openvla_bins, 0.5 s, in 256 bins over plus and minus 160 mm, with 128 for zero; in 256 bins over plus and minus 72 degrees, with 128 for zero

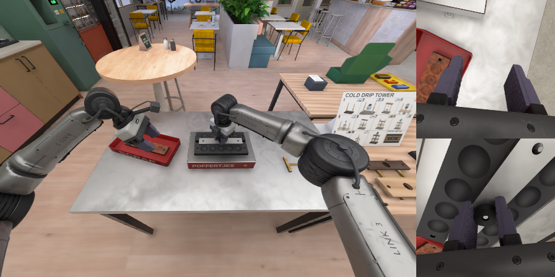R 58 1 627, 0 66 75, 70 54 -47, 26. L -196 8 480, 45 58 67, 1 75 -66, 54. Base. Head 0 49. Camera 588, 0 -66 -75

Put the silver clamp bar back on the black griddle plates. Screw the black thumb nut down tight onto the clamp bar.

128 128 128 128 133 134 0 128 128 128 128 128 128 147 128 128 128 128 128
